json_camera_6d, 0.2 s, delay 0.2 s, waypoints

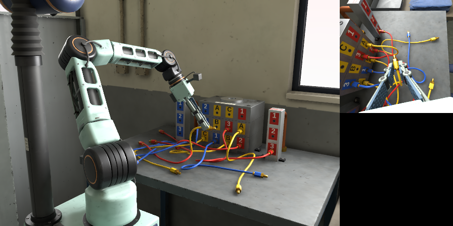R 130 41 1228, 54 84 9, -18 22 -96, 17. Base. Camera 474, 0 -97 -23
{"arm": {"position": [0.130, 0.041, 1.228], "rotation": [0.824, -0.498, -0.269, -0.182, 0.216, -0.959], "gripper": 0.017}, "base": [0.000, 0.000, 0.000]}

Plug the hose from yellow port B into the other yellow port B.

{"arm": {"position": [0.138, 0.036, 1.262], "rotation": [0.823, -0.567, -0.024, 0.128, 0.227, -0.965], "gripper": 0.000}, "base": [0.000, 0.000, 0.000]}
